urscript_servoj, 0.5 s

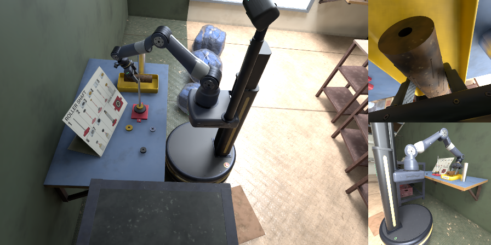R joints 20 64 55 -10 89 -17, 504 -204 784, -51 1 -86, -2 -100 0, 51. Torso joints 428. Base. Camera 402 1119 1938, -13 -63 -77, -99 7 11
servoj([0.3556, 1.1176, 0.9665, -0.1671, 1.5612, -0.2965])
rq_move(137)
set_torso([0.428])
set_base([0.000, 0.000, 0.0000])

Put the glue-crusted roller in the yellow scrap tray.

servoj([0.3547, 1.1813, 0.9550, -0.1685, 1.5154, -0.2867])
rq_move(160)
